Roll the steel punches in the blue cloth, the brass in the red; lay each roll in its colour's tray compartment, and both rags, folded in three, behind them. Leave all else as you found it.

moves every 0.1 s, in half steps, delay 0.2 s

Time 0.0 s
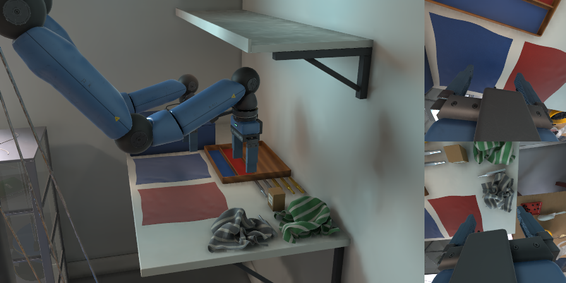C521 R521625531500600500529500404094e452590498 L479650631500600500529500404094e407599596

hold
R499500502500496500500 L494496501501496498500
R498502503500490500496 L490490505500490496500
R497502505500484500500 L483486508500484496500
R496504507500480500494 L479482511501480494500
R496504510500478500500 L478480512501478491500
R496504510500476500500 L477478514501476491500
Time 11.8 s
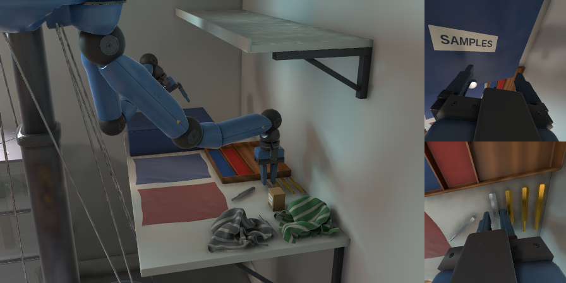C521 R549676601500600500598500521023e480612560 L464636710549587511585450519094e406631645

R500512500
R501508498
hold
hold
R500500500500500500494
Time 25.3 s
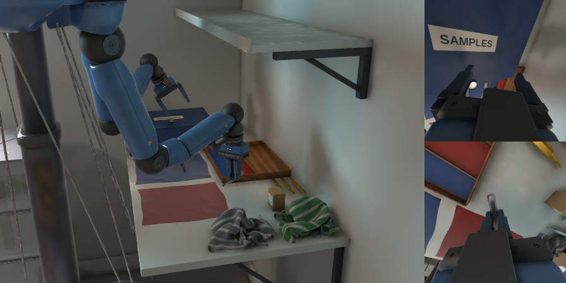C521 R515666599506600501584495446014e453627549 L464636710549587511585450519094e406631645

R445494558499476490500
R443494561499474490500
R439496563500472488500
R438498565500472488500
R437500567497472489500
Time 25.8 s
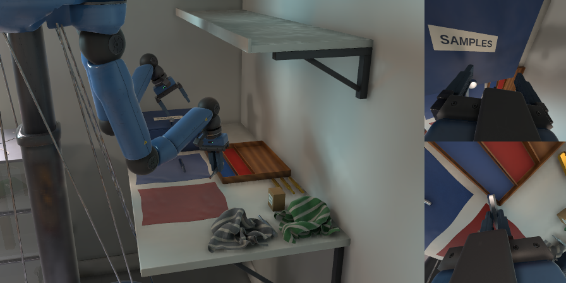C521 R499665616516599503594486469014e446628551 L465636710549587511585450519094e406631645

R437502567497472489500
R440506566499474487500
R441510564499474487500
R443512561496474488500
R457510546495480492500
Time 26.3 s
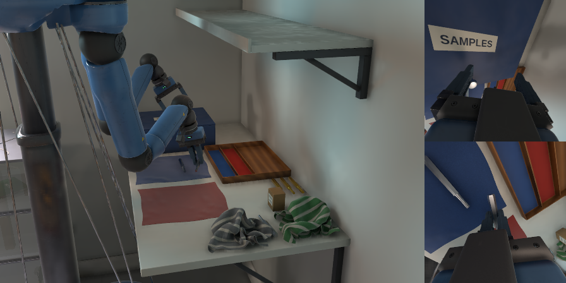C521 R482667634527596506596474494014e441628556 L464636710549587511585450519094e406631645

R480504521499492497500
hold
R501498498
R501500498500500500500
R499500502499498502500
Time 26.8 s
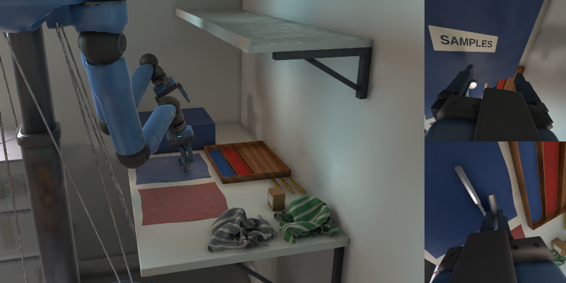C521 R478668638529596506596471500014e439627559 L465636710549587511585450519094e406631645

R494500510496494510500
R489502517493488519500
R486504522492486524500
R484506525492486524500
R477506528493486522500
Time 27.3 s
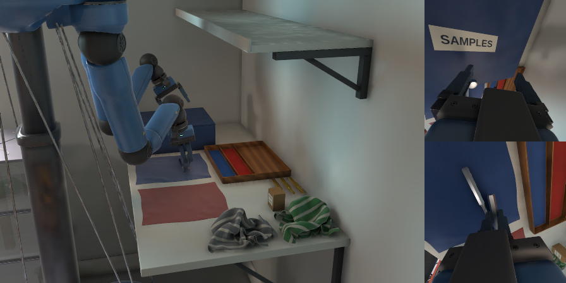C521 R476669642515599503598485510014e442625564 L464636710549587511585450519094e406631645

R472508530494488517500
R469508530496490514500
R466508531497492512500
R471508527498494511500
R478506519499496509500
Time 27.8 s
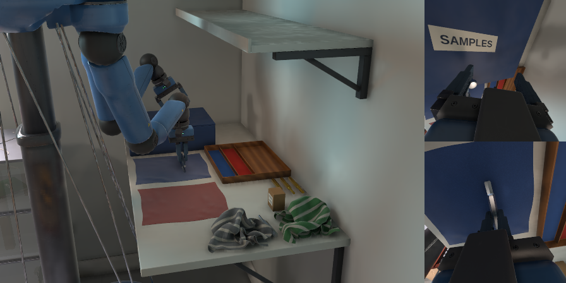C521 R468672650500600499598501520014e445620574 L464636710549587511585450519094e406631645

R486502510
hold
R500498500
hold
hold
R500504500
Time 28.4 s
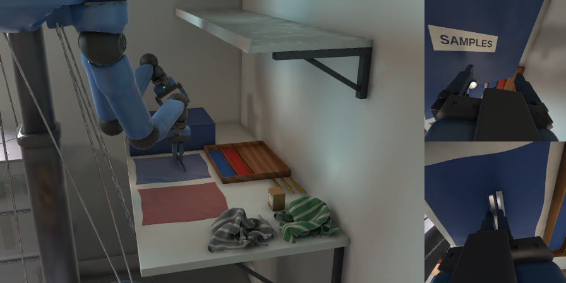C521 R466673652497600499598504521014e445618577 L464636710549587511585450519094e406631645

R501510498
R501512498
R501510498
hold
R501500498500498500510
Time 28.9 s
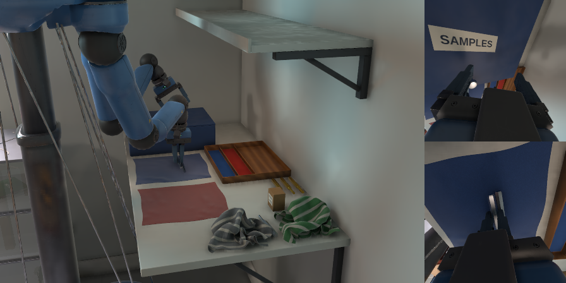C521 R466675652497600499598504521014e445618576 L464636710549587511585450519094e406631645

R501500498500498500504
R501500498500500500510
hold
R499498497
R499490497
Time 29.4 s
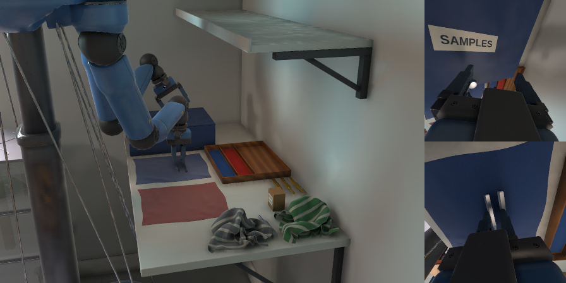C521 R466675652497600499598504522020e445618576 L464636710549587511585450519094e406631645

R501480498
R501476498
R501476498
R500484500
R500494500
